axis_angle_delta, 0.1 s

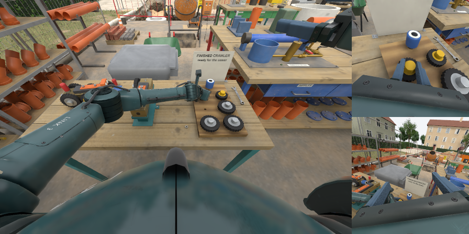R 432 -276 1252, 93 35 -7, 35 -86 36, 110. L 635 -152 883, 71 -46 -54, -55 -84 -1, 26. Base. Head 0 50. Camera 106 0 1295, 64 0 -77, 0 -100 0

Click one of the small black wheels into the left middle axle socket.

right position: 0.0 0.0 0.0
left position: 0.0 0.0 0.6; rotation: -0.18 0.98 -0.10 0.1; gripper: 0.0
base: 0.0 0.0 0.0
